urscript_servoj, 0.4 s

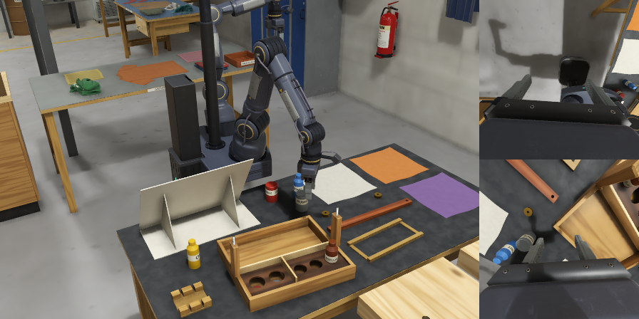R joints 52 4 -26 117 -4 40 -33, 130 -529 170, 0 -1 -100, -67 -75 0, 62. L joints -8 8 3 73 -21 103 7, 408 272 482, 0 0 -100, 0 -100 0, 110. Torso joints 590. Base. Camera -620 -1711 1060, 33 81 -48, 92 -40 -4
servoj([0.9053, 0.0645, -0.4463, 2.0439, -0.0725, 0.6900, -0.5708]) # right
rq_move(112) # right
servoj([-0.1373, 0.1333, 0.0557, 1.2749, -0.3597, 1.7902, 0.1238]) # left
rq_move(0) # left
set_torso([0.590])
set_base([0.000, 0.000, 0.0000])

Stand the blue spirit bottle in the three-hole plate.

servoj([0.7831, -0.0518, -0.3440, 2.2333, -0.2738, 0.6456, -0.4840]) # right
set_base([0.000, 0.000, 0.0005])
